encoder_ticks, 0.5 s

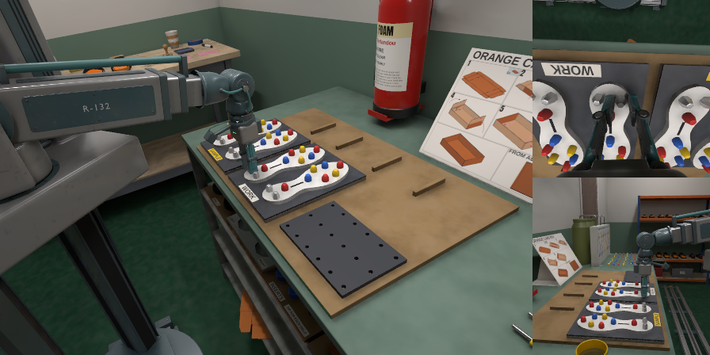R joints -64 79 22 22 0 -80 4, 264 446 56, 0 0 -100, -86 50 0, 23. Torso joints 706. Base. Camera 740 -208 525, -46 70 -54, 87 47 -12
1316,2952,22,22,2049,1142,2099,23,706,0,0,2048

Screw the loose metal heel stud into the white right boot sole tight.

1314,2952,22,22,2047,1143,1319,23,706,0,0,2048
